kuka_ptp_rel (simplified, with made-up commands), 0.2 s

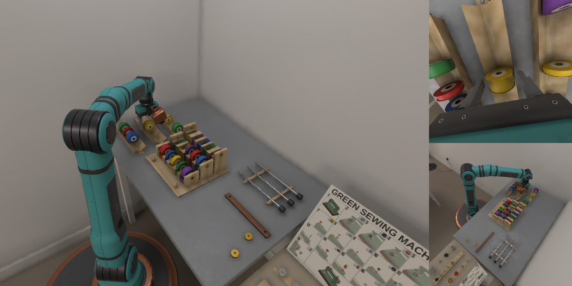R joints -73 3 103 0 74 140, 246 588 51, 0 0 -100, 92 39 0, 72. Camera 246 -585 811, 24 76 -61, 96 -26 6

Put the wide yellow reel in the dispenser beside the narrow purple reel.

PTP_REL {A1 0.05, A2 0.05, A3 -0.02, A4 0.04, A5 0.03, A6 -0.07}
GRIP(47.9)
